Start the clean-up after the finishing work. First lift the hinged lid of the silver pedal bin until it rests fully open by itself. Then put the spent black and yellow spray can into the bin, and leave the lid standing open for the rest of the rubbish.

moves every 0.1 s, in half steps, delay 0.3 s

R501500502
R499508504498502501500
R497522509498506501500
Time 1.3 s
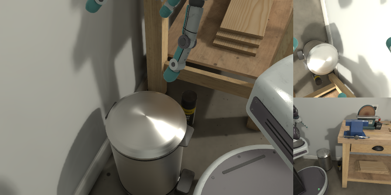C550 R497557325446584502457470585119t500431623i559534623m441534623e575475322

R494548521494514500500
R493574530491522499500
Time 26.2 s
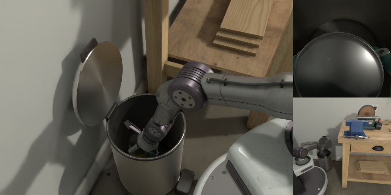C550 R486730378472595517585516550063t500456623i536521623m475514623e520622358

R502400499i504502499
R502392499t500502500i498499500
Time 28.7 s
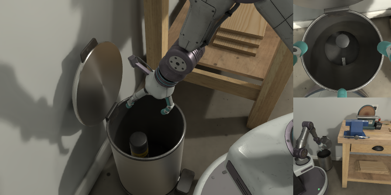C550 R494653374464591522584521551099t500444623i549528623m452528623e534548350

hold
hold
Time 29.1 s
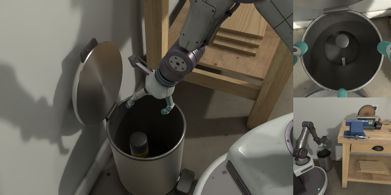C550 R494653374464591522584521551099t500444623i549528623m452528623e534548350

hold
hold
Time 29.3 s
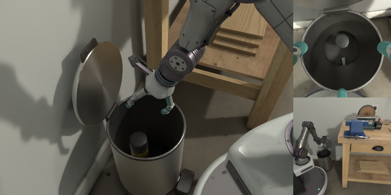C550 R494653374464591522584521551099t500444623i549528623m452528623e534548350

hold
hold
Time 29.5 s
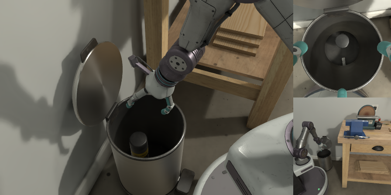C550 R494653374464591522584521551099t500444623i549528623m452528623e534548350

done
